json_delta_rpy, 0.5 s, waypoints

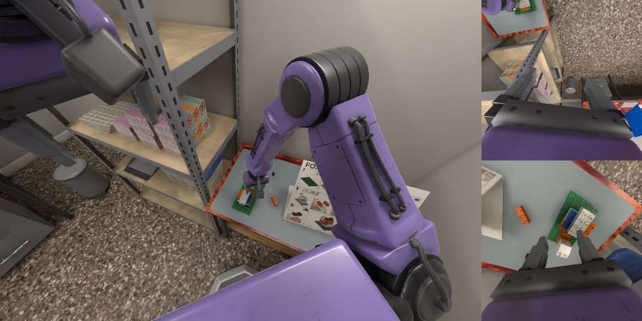R 433 -201 122, 5 0 -100, 9 100 0, 57. L 328 79 621, 26 14 -96, -45 89 1, 94. Base. Camera 122 -26 756, 59 -21 -78, -34 -94 0

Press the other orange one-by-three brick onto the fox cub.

{"right": {"position": {"x": -25.6, "y": -52.7, "z": -11.4}, "rotation": {"roll": -0.4, "pitch": -2.5, "yaw": -46.3}}, "left": {"position": {"x": -0.4, "y": 0.4, "z": 0.5}, "rotation": {"roll": -0.1, "pitch": 0.3, "yaw": -0.2}}, "base": {"forward": 0.1, "left": 0.0, "turn_left": 0.1}}
